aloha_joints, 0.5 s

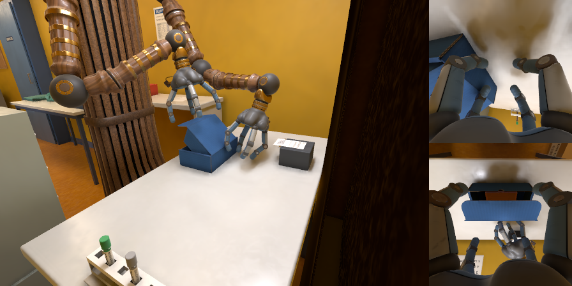R joints 68 23 -119 130 10 -109 12, 434 -37 199, 24 1 -97, 68 71 18, 180, tips 0 -99 179, 100 0 179, 0 100 179, -100 0 179. L joints -6 25 -12 65 29 -97 -129, 631 -8 48, -24 -34 -91, 79 47 -39, 81, tips 0 50 179, 50 0 179, 0 -51 179, -49 0 179. Torso joints 564. Base. Camera 968 -740 401, -50 79 -36, 85 52 -4
[-0.108, 0.429, -0.214, 1.142, 0.502, -1.690, -2.244, 0.41, 0.000, 0.050, 0.179, 0.050, 0.000, 0.179, 0.000, -0.051, 0.179, -0.049, 0.000, 0.179, 1.192, 0.409, -2.070, 2.275, 0.168, -1.908, 0.215, 0.92, 0.000, -0.099, 0.179, 0.100, 0.000, 0.179, 0.000, 0.100, 0.179, -0.100, 0.000, 0.179, 0.564, 0.000, 0.000, 0.000]

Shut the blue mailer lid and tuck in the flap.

[-0.108, 0.429, -0.214, 1.141, 0.502, -1.690, -2.244, 0.41, 0.000, 0.050, 0.179, 0.049, 0.000, 0.179, 0.000, -0.050, 0.179, -0.050, 0.000, 0.179, 1.192, 0.408, -2.070, 2.275, 0.167, -1.908, 0.215, 0.71, 0.000, -0.072, 0.183, 0.081, 0.000, 0.182, 0.000, 0.081, 0.182, -0.081, 0.000, 0.182, 0.564, 0.000, 0.000, 0.000]
